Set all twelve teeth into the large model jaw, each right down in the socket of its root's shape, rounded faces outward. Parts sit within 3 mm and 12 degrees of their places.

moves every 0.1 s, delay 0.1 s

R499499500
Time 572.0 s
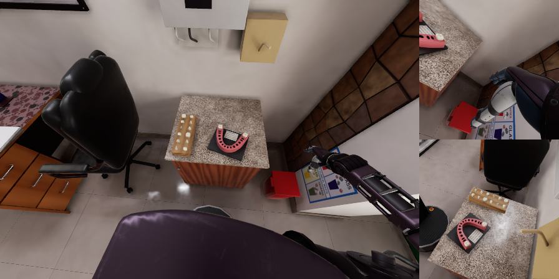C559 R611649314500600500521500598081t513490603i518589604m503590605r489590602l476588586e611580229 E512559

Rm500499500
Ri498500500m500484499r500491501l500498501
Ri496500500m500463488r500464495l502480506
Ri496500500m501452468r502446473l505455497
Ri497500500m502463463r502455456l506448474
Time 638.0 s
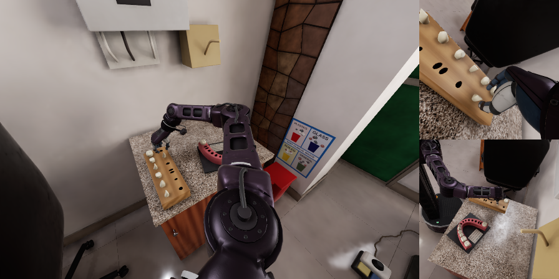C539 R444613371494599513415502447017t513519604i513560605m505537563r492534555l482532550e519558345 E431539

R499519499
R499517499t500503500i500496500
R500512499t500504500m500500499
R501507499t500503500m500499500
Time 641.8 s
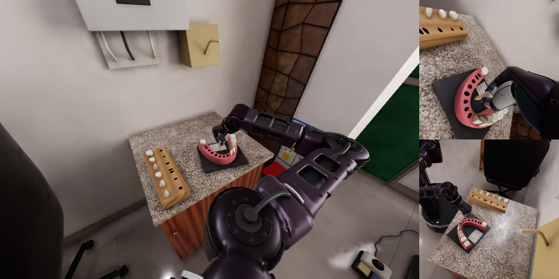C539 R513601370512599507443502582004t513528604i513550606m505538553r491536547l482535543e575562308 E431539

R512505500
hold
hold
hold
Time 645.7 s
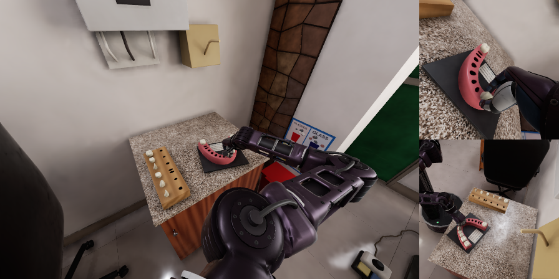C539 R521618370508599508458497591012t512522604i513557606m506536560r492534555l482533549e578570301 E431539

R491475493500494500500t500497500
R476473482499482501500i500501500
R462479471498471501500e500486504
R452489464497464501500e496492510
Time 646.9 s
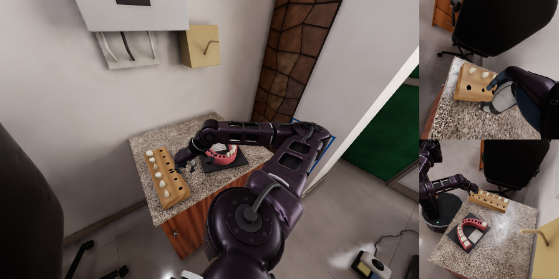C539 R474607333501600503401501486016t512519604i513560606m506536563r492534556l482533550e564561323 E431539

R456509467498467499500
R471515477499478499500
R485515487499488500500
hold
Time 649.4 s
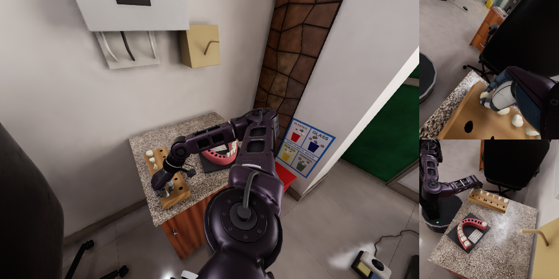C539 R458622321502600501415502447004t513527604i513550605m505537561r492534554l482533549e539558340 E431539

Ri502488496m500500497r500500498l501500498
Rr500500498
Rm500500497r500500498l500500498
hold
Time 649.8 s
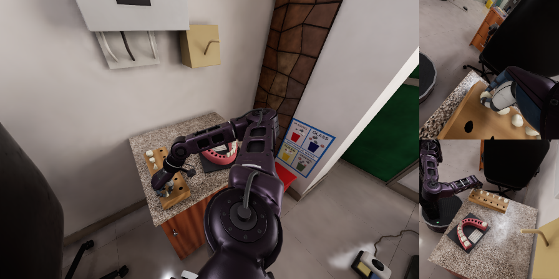C539 R458622321502600501415502447003t513528604i513550605m506537557r492534552l483533547e539558340 E431539

Rm500500497r500500498l500500498
hold
hold
R500500499m500500498r500501498l500501498
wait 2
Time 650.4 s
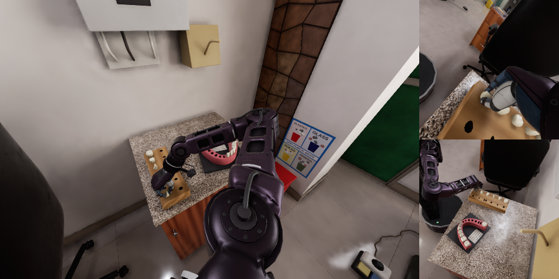C539 R458622321502600501415502447003t513528604i513550605m506537554r492534550l482533545e539558340 E431539

R500489499m500501499r499501499l500501499
R500477499
R500467499
R502464501501502500500
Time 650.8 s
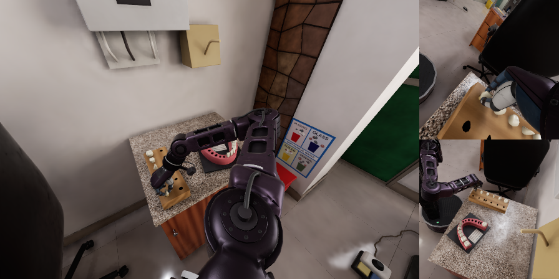C539 R459618320502600501415502447004t513528604i513550605m506537553r491535548l482534543e540558339 E431539

R513462511500513499500r500501499l500501500e524506487
R525466523500525499500e538508479
R537478533500537500500e547507469
R544491540500544500500e550505462
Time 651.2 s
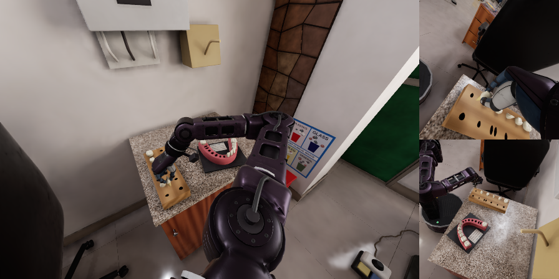C539 R464603325502600501407503462004t513528604i513550605m506538553r491536547l482535543e549559334 E431539

R547498542500547500500e544507460
R547500541500548500500e538505461
R547501540501549499500e529501466
R546500539501549499500e521501472
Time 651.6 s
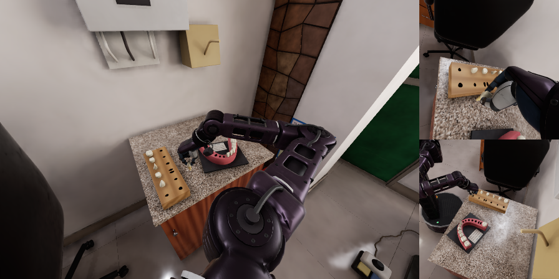C539 R482601342502600499403502524004t513528604i513550605m506538553r491536547l482535543e567562319 E431539

R546499538501549499500e516502477
R546500536500548500500e512499482
R546501534500547500500e508487488
R543502532501545499500e505477495
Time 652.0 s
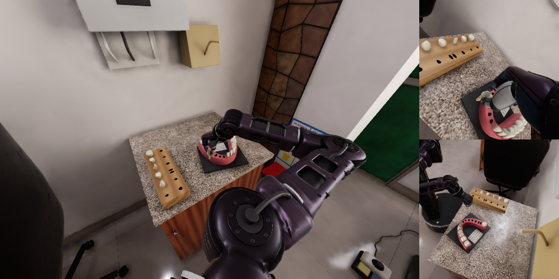C539 R501601357501600497440503580004t513528604i513550605m506538553r491536547l482535543e575562309 E431539

R534504526501536499500e499474501
R523506518501525499500e499478502
R511505509500514499500e497486504
R503502503
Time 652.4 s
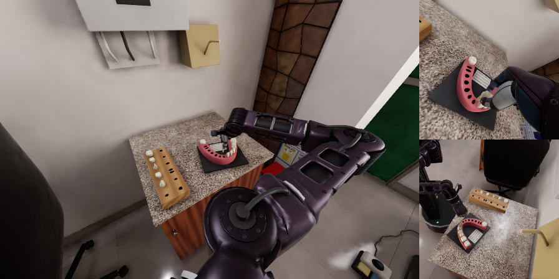C539 R515602367500600497486503599004t513528604i513550605m506538553r491536547l482535543e576553308 E431539

hold
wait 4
R498500499
hold
hold
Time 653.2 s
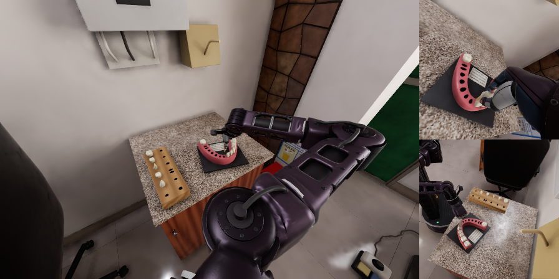C539 R516603368500600497491503600004t513528604i513550605m506538553r491536547l482535543e575552308 E431539

hold
R499507499504500502500
R500515499508501503500
R500518498506501503500
R500516499
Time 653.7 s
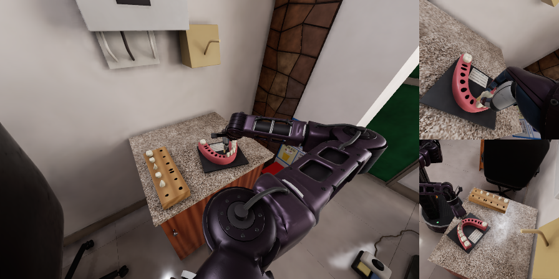C539 R516606368498600502491498600004t513528604i513550605m506538553r491536547l482535543e576554307 E431539

R499515499
R498515499
R498514499
R499513500
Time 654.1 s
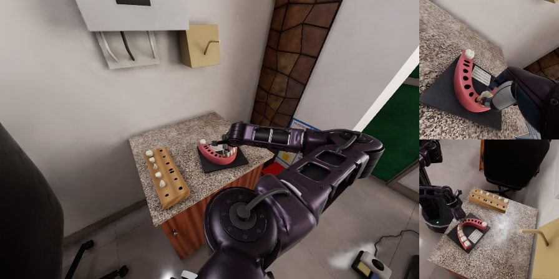C539 R516612368497600504492496600004t513528604i513550605m506538553r491536547l482535543e576556307 E431539

R499512500
R499510499
R499507499
R499504500t501508498i502490497
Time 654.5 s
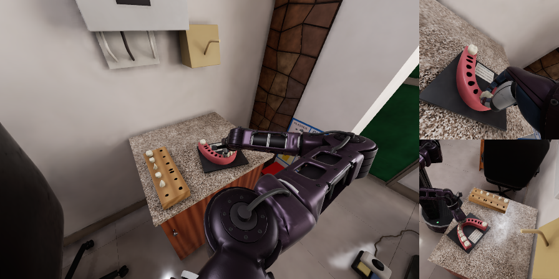C539 R516617368497600504492496600004t513528604i513550605m506538553r491536547l482535543e576558307 E431539

R499502500t500503499i500497499
Rt500499500i500501500
Rt500497500i499503500
Rt500497500i500504500
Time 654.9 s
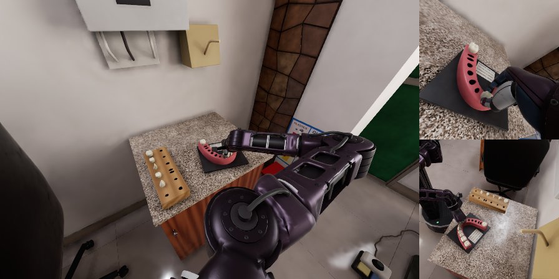C539 R516618368497600504492496600005t512527604i513551605m506538553r491536547l482535543e576558308 E431539

hold
Rm500500502r500500501l500500501
Rt500499500i500501500m500499504l500498502
Ri500501500m500500505r500498505l501498505
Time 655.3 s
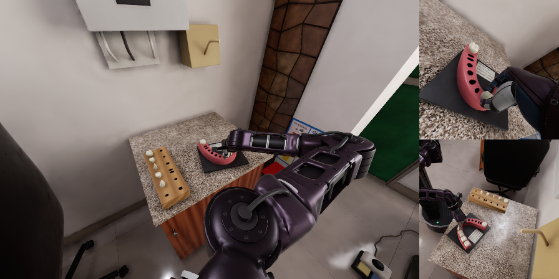C539 R516618368497600504492496600010t512524604i513555605m506538553r491536547l482535543e576558308 E431539

Rm500498504r500499503l500499503
Rm500500505r500497504l500500502
Rr500498503l500500501
Rm499501504r500499503
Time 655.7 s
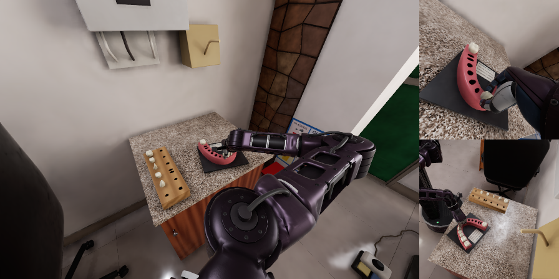C539 R516618368497600504492496600010t512523604i513556606m506536558r491534551l481534547e576558308 E431539

Rl500500501
R499493499t501496501i500503500l500500501e501502498
R499482499r500501501l500500501
R488474497500491499500t500496500l501500501
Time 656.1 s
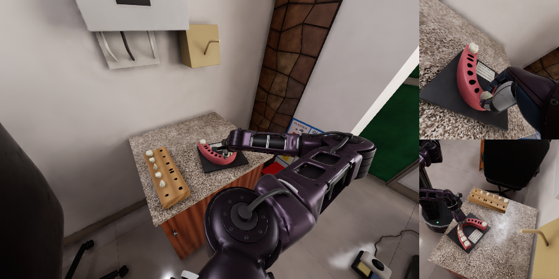C539 R516618368497600504492496600011t512523604i513557606m505537562r492533554l481534548e576559307 E431539

R468474494500477498500r500501501
R450480490500464496500r500500501l501500501
R439490488500456496500e479488529
R435497487501452496500e474493533
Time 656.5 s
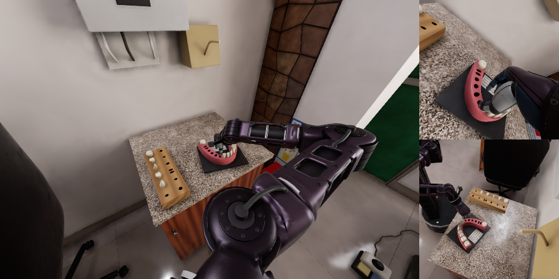C539 R506608366499600503465496594016t513519604i513559606m505537562r492534555l482534549e574553311 E431539

R434500487501451496500l500499501e468496537
R434500487502452496500e463500538
R433500487502451497500e456503539
R433501486503451498500e452510537
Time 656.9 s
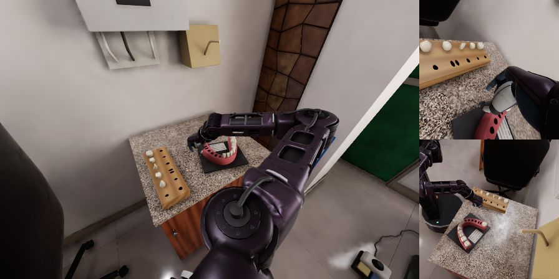C539 R480608361502600505414499552016t512519604i513559606m505537562r492534556l482533550e561551325 E431539

R434500486504451498500
R435500486504452499500
R437503486504453499500
R447508488504460500500
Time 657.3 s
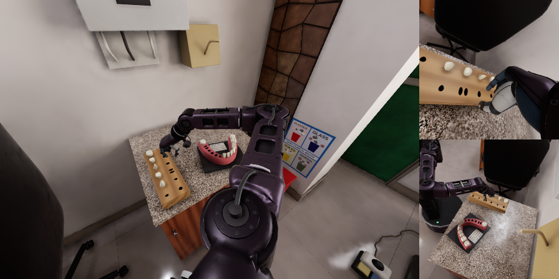C539 R454608356501599510401502487016t512519604i513559606m505537562r492534556l482533550e540555339 E431539

R465515492503473501500
R482515495502485501500
R493508498
hold
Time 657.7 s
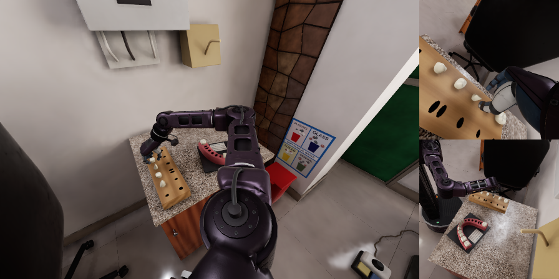C539 R439613353495599513415503448016t512519604i513559606m505537562r492534556l482533550e523559344 E431539

hold
R501499499500500500500
hold
hold
hold
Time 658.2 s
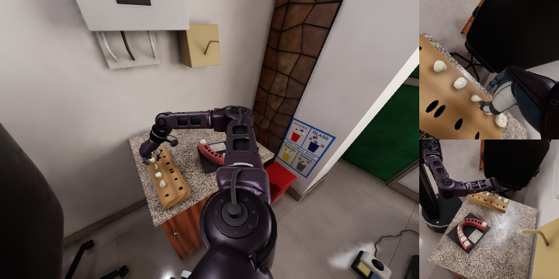C539 R438613353495599513415503447016t512519604i513559606m505537562r492534556l482533550e522559345 E431539

hold
hold
R501499499
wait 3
R500508499
R500516499
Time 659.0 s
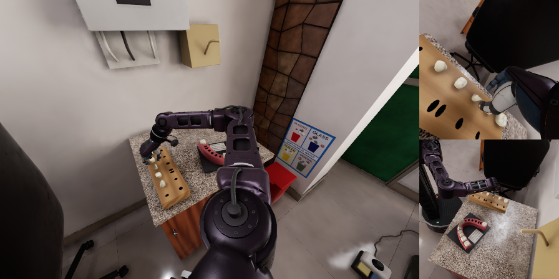C539 R438613353495599513415503447016t512519604i513559606m505537562r492534556l482533550e522559344 E431539

R500519499
R499517499t500503500i499497500
R499512499t500504500i500495499r500500499
R500508499t500503500i500498500r500501500
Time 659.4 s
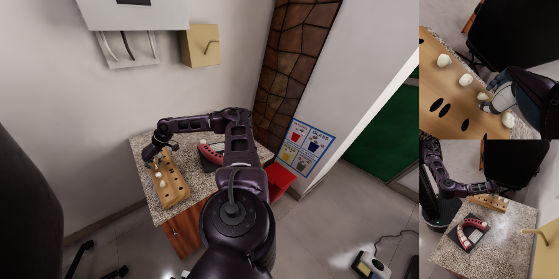C539 R438620353495599513415503447016t512519604i513559606m505537562r492534556l482533550e521561345 E431539

Rt500504499i500495499
Rt500499500i500501500
Rt500500501
Rt500503501i500497501r500499500
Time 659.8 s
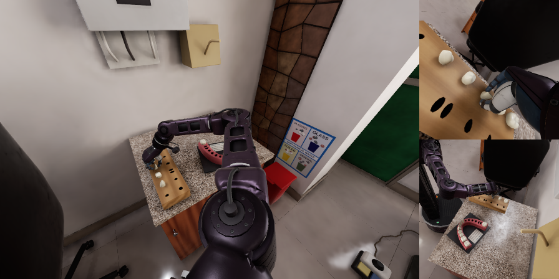C539 R438622353495599513415503447010t513523604i513555605m505537562r492534556l482533550e521561345 E431539

Ri500497500
Rt500506500i500495500
R500500499t500506500i501493500
Rt500502500i500496500
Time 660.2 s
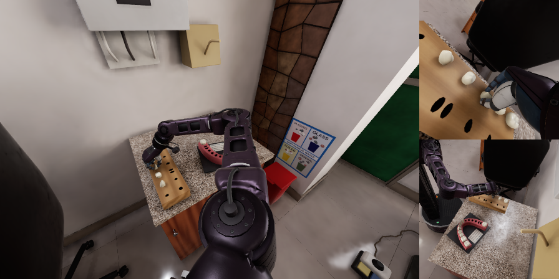C539 R438622353495599513415503447006t513526605i513553606m505537562r492533556l482533550e521561345 E431539

Rt500505498i500495498
Rt501510496i501491496m500500497r500500498l500500498
Rt501515495i502488495l501500498
Ri502489496r500500497
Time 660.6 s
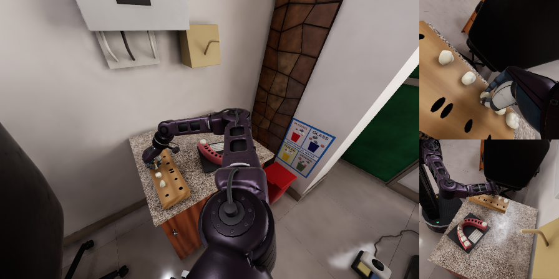C539 R438622353495599513415503447004t513527604i513551605m505537561r492533555l482533549e521561345 E431539

Ri502488496m500500497l501501498
Rt502513496r500500498l501500498
Rm500500497r500500498
Rr500500498l500500498
R500498499m500500498r500500498l500500498
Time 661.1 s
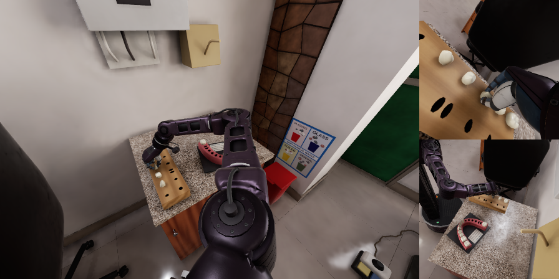C539 R438622353495599513415503447003t513528604i513551605m505537557r492533552l483533547e521561345 E431539

R500489499
R500478499m500500498r500500498l500500498
R500468499
R502463499500502500500m500500498r500501498l500501499
